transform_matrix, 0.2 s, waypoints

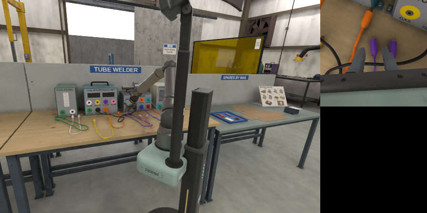R 591 -278 59, 57 -7 -82, -13 -99 -1, 33. Base. Camera -348 832 530, 46 -84 -28, -87 -49 5
matrix: 0.811 -0.132 0.570 0.591 -0.111 -0.991 -0.071 -0.278 0.574 -0.006 -0.819 0.059; gripper: 0.033
base: 0.000 0.000 0.000

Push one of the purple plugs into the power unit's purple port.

matrix: 0.811 -0.132 0.569 0.592 -0.111 -0.991 -0.071 -0.277 0.574 -0.006 -0.819 0.057
